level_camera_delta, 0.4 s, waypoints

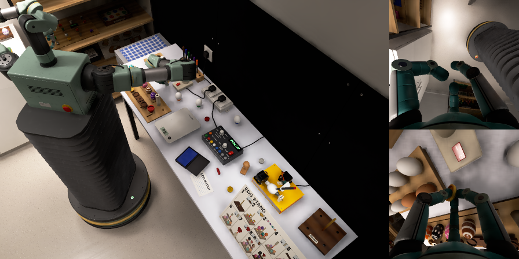R -184 1307 1295, 15 94 31, -42 35 -84, 5, tips 0 -12 146, 8 6 145, -9 6 145. L -817 1095 1373, 0 100 0, 98 0 -19, 10, tips 0 0 147, 16 -10 109, -16 -10 108. Base. Camera 1362, 0 81 58, 100 0 0

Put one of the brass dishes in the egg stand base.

R488482509500536502495t500508496i495493496m505496497 L500500500500500500501t500500500i500500500m500500500 B500500500
